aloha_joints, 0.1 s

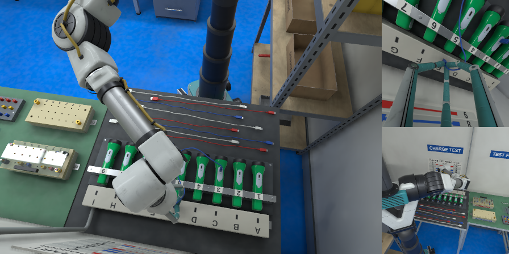R joints 39 53 -46 79 69 -77 -42, 590 -450 886, 9 14 -99, 54 82 17, 2, tips 0 -9 199, 4 6 199, -3 6 199. Torso joints 519. Base. Camera 668 -429 1594, -39 16 -91, 40 92 0
[0.687, 0.925, -0.802, 1.386, 1.203, -1.352, -0.725, 0.01, 0.000, -0.009, 0.199, 0.004, 0.006, 0.199, -0.003, 0.006, 0.199, 0.519, 0.000, 0.000, 0.000]

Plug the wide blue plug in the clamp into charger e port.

[0.691, 0.904, -0.823, 1.355, 1.176, -1.352, -0.725, 0.00, 0.000, 0.001, 0.196, -0.007, -0.005, 0.194, 0.007, -0.004, 0.194, 0.518, 0.000, 0.000, 0.000]
